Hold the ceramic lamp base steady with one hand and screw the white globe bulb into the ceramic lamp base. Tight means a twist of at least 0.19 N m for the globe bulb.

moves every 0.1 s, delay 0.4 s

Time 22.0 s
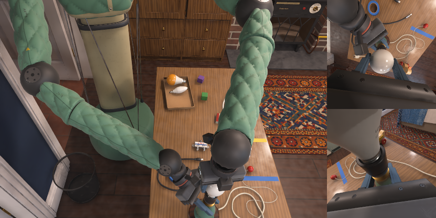C550 R544709318570553452443500418036e399641404 L539676321501600500600499503058e574600443

L499496501500497500500
L499497501500483499500
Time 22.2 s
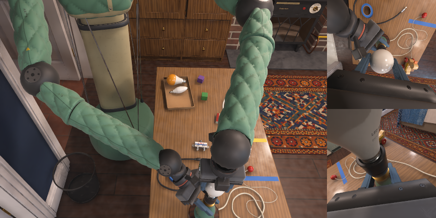C550 R544709318570553452443500418036e399641404 L539676321501600500599499488059e574599442

L498497501500467499500
L498498501500454500500e488505491
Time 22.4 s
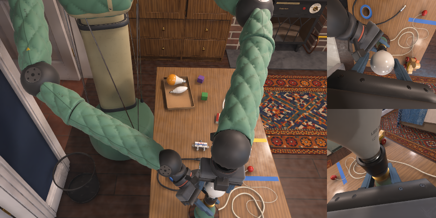C550 R544709317570553452443500418035e399640404 L538676322500600500599500486067e574600443

L499498501500448500500
L499498501500446500500
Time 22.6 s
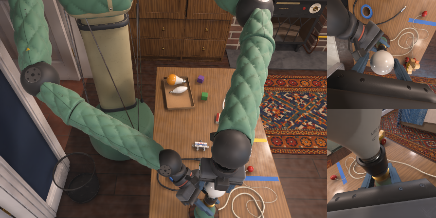C550 R544709317570553452443500418035e399641404 L539676321500600500600500495067e574600443

L498498501500445499500
L499498501499445499500e488508491
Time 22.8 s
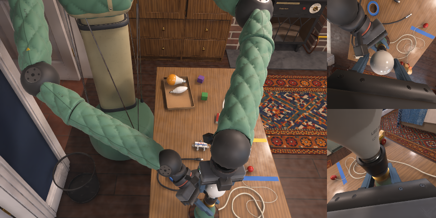C550 R544709317570553452443500418035e399641404 L538676322500600501598500518067e574600443

L499498501499445499500
L499498501500445500500
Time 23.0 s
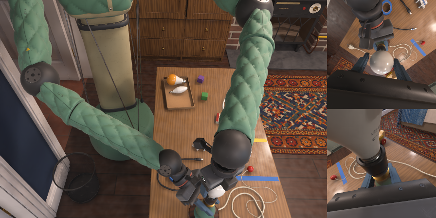C550 R544709317570553452443500418035e399641404 L539676322500600501584500554067e574600443

L498498501500445500500e487508491
L499498501500444500500
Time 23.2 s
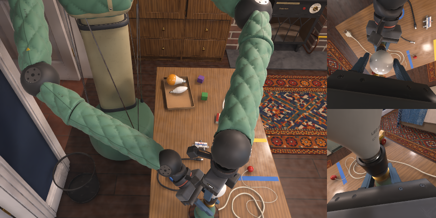C550 R544709317570553452443500418035e399641404 L538676321500600501556499583067e574602443

L499497501499444499500
L498499502500444500500e488508493
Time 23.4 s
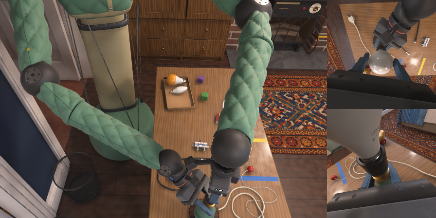C550 R544709317570553452443500418035e399641404 L539676321501600500519500598067e574602443

L498499501500445500500
L499498501500445499500
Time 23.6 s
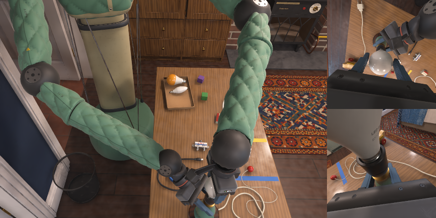C550 R544709317570553452443500418035e399641404 L538676321500600500480500598067e574603443

L499498501500446499500e486510491
L499497501499445500500
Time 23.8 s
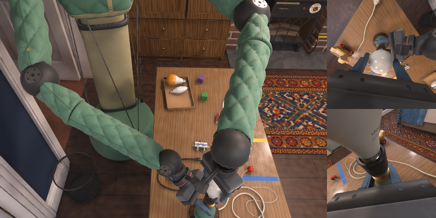C550 R544709317570553452443500418035e399641404 L538676321501600500442500582067e574605444

L499498501499445500500e488507492
L499499502500446500500
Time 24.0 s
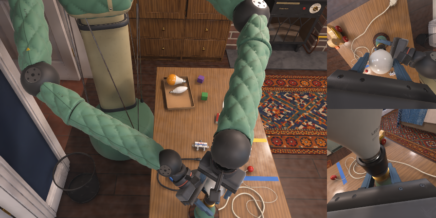C550 R544709317570553452443500418035e399641404 L538676321501600500415500552067e573605444

L499498501500445500500
L498498501500445500500e486510491
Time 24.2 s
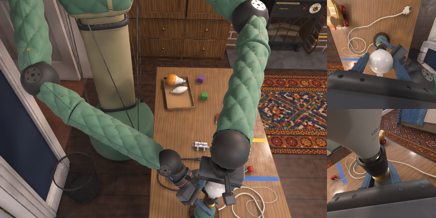C550 R544709317570553452443500418035e399641404 L539676321501600501401501514067e573607444

L498497501500444499500
L498498501500445499500e487508493
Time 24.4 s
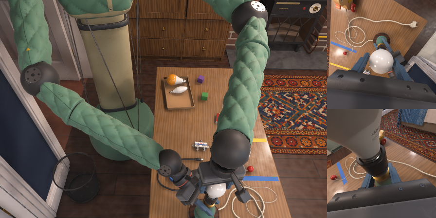C550 R544709317570553452443500418035e399641404 L539676321501600500403501474067e573608444

L498499501499444500500
L499498501499444500500
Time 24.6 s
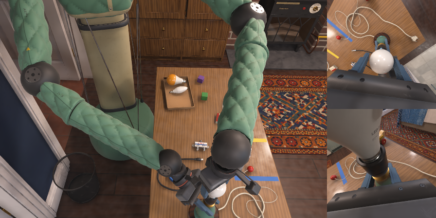C550 R544709317570553452443500418035e399641404 L539676321500600501421501439067e572609444

L499498502500445499500e486508491
L498498501500445499500
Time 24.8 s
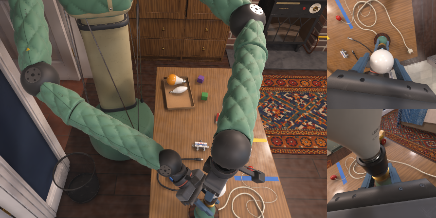C550 R544709317570553452443500418035e399641404 L539676321501600501451501413067e572610444

L498498501500445499496
L498499501499454500500e487508492
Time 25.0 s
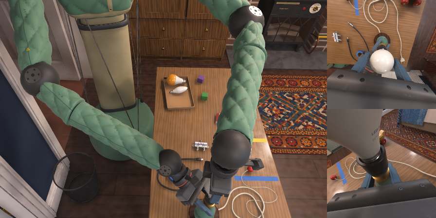C550 R544709317570553452443500418035e399641404 L539676321500600501490501401067e572612445

L499498501499463500500
L499497501500479500496
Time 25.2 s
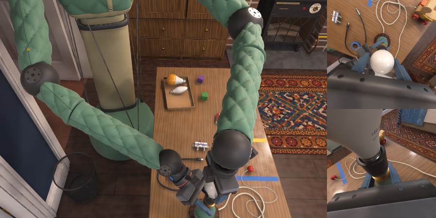C550 R544709317570553452443500418035e399641404 L539676322501600501529501404067e571614445

L498498502500492500500
L498498501500499500496
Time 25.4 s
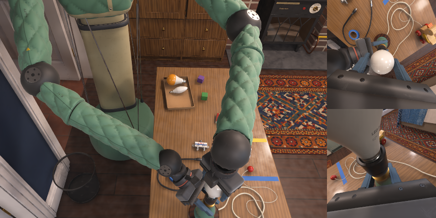C550 R544709317570553452443500418035e399641404 L538676321500600501563501422063e570616445

hold
hold
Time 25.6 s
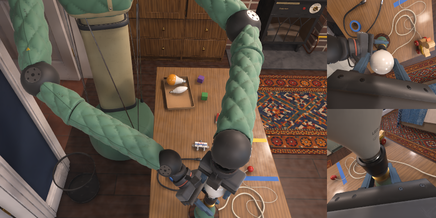C550 R544709317570553452443500418035e399641404 L539676321500600501580500439060e570616445

hold
L499498502500515500496
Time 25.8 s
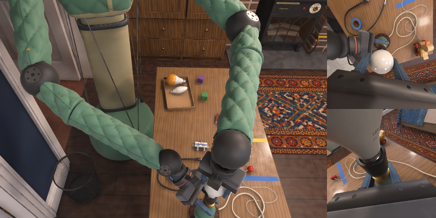C550 R544709318570553452443500418035e399641404 L538676321500600501581501442059e570617445

L499498502500530500500
L499498501500543500500e492494491
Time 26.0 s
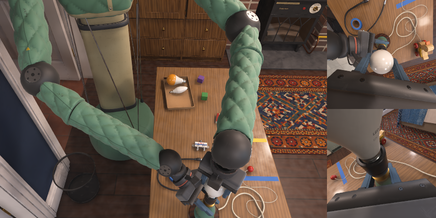C550 R544709317570553452443500418035e399640404 L538676321500600501581501441059e570617445

L498498501500551500500
L498498501500556500500
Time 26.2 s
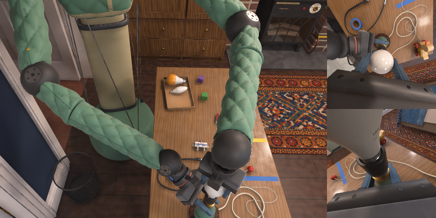C550 R544709317570553452443500418035e399641404 L538676321500600501580501440058e570617445

L498498501500557501500e493492492
L498498501500556501500
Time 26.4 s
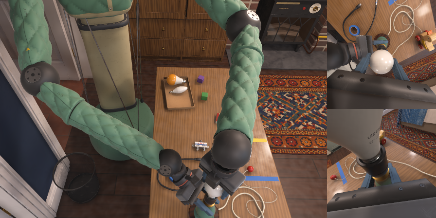C550 R544709318569553452443500418035e399641404 L539676321500600501562500421058e570616445

L499498501499557501500
L498498501499557500500
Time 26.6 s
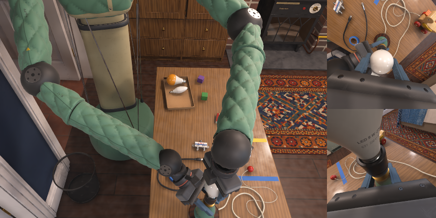C550 R544709317570553452443500418035e399641404 L539676321500600501526500403058e571614445

L498498501499556500500e492495491
L498498501500557501500
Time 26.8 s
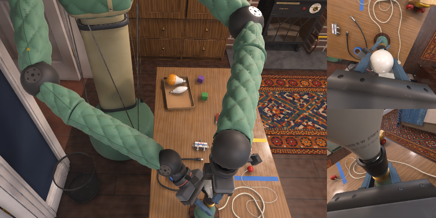C550 R544709317570553451443500418035e399641404 L538676321500600501486501401058e571613445

L499498501500557501500
L498498501499556501500e491497491
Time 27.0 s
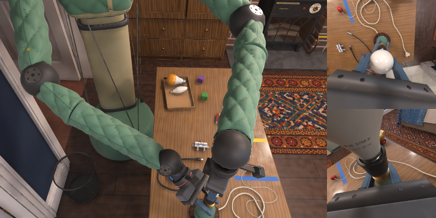C550 R544709317569553451443500418035e399641404 L539676321500600501447500415058e572611445

L498498501499556501500
R499499505 L498498502500556501500
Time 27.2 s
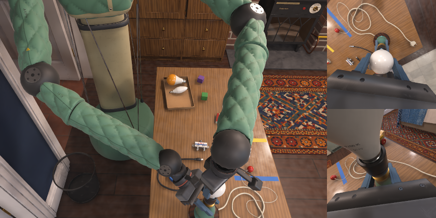C550 R544709317570553451443500418035e399641404 L538676321500600500417500444058e572610444

L498498502500557501500e490497490
L498498502500557501500
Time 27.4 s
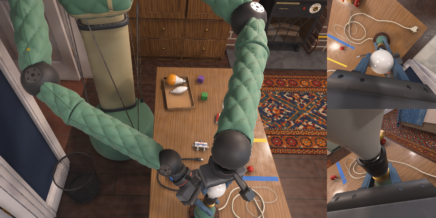C550 R544709317569553451443500418035e399641404 L539676321500600501402500482058e572609444

L498498501500556501500
L498498501501557501500
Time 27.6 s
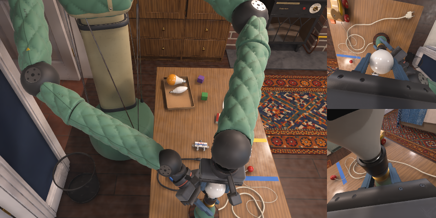C550 R544709317569553451443500418035e399641404 L539677321500600500402500522058e573607444

L498498501501557500500e487497488
L498498502500556500500
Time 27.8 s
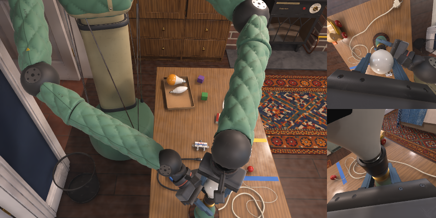C550 R544709317570553451443499418035e399641405 L538677321500600500419500559058e573606444

L498498502500556501500
L499498502500557501500
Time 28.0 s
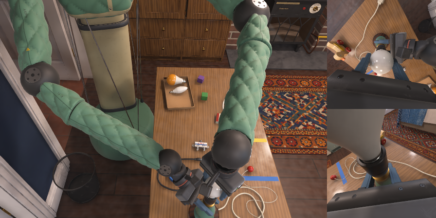C550 R544709317570553451443500418035e399641405 L538677321499600500450499587058e574605444

R499499504 L499498501500557500500e488498489
L499498501500557500500
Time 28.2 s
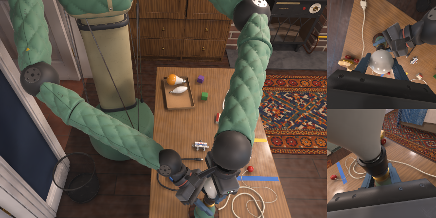C550 R544709317570553452443500418035e399641404 L538677321500600501489499599058e573604443

L498498501500556500500
L498498501499557501500e490501491
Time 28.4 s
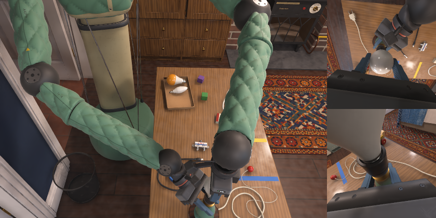C550 R544709318570553451443500418035e399641404 L538677322499600501529499596058e573603443

L498498501499555501500
L499498501499542501500
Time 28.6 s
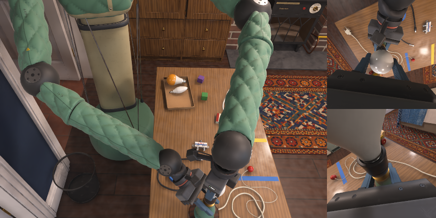C550 R544709318569553451443499418035e399641404 L539677322500600502565499576058e573602443

L498497501500528501514
L498497501500514501509
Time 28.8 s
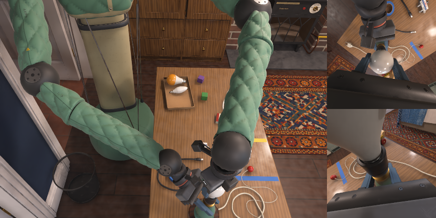C550 R544709318570553451443500418035e399641404 L539677321501600502590499543058e573601442

hold
L499498502
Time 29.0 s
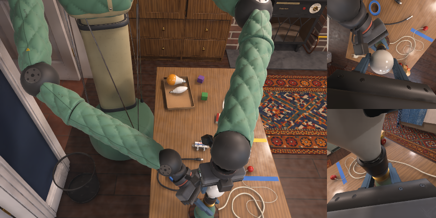C550 R544709318569553451443499418035e399641404 L539677321501600501600499507058e574600442

L499498502500500500500
hold
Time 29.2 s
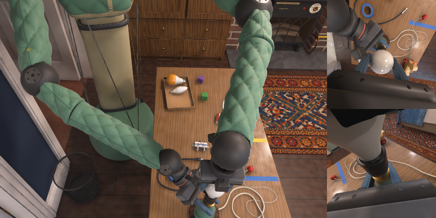C550 R544709318569553451443499418035e399641404 L538677321501600501600499490067e574600442

L499498501500497500500
L499498501500483500500
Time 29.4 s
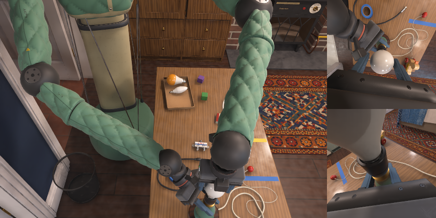C550 R544709317570553452443500418035e399641404 L538677321500600501599500489067e574600442

L498498501500466500500e488504491
L498498501500454499500
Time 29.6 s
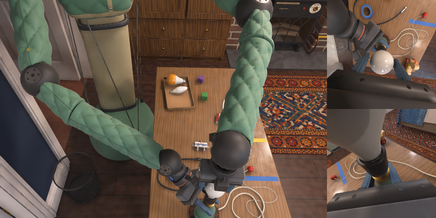C550 R544709317570553452443500418035e399641404 L538677322500600501599500489067e574600443

L499498501500446499500
L498498501500445500500e488509493
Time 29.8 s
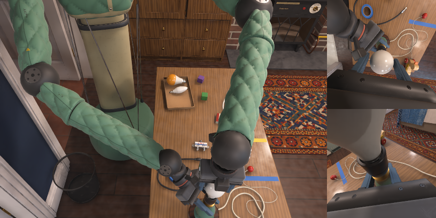C550 R544709317570553452443500418035e399641404 L539677322500600501600500493067e574600443

L499498501500444500500
L499498501500443499500
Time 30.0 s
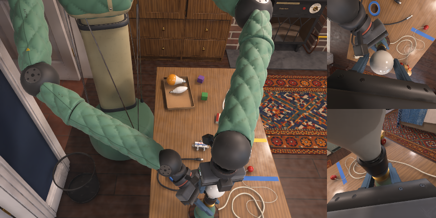C550 R544709317570553452443500418035e399641404 L538677322500600501598500522067e574601443

L498499502500443499500e487509490
L498497501500443500500
